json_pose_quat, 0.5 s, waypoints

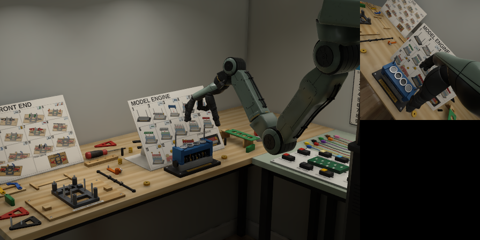R 674 19 1015, 0 1 -100, 94 35 1, 115, tips 20 -12 148, 31 124 150, 8 124 150, -13 47 85. Base. Camera -873 1419 1648, 74 -61 -29, -64 -77 0
{"arm": {"position": [0.674, 0.019, 1.015], "rotation": [0.001, -0.572, -0.821, -0.006], "gripper": 0.115, "thumb": [0.020, -0.012, 0.148], "index": [0.031, 0.124, 0.150], "middle": [0.008, 0.124, 0.150], "ring": [-0.013, 0.047, 0.085]}, "base": [0.000, 0.000, 0.000]}

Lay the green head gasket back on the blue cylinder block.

{"arm": {"position": [0.684, -0.003, 1.017], "rotation": [0.001, -0.609, -0.793, -0.002], "gripper": 0.105, "thumb": [0.020, -0.004, 0.149], "index": [0.031, 0.116, 0.150], "middle": [0.008, 0.117, 0.150], "ring": [-0.013, 0.049, 0.079]}}
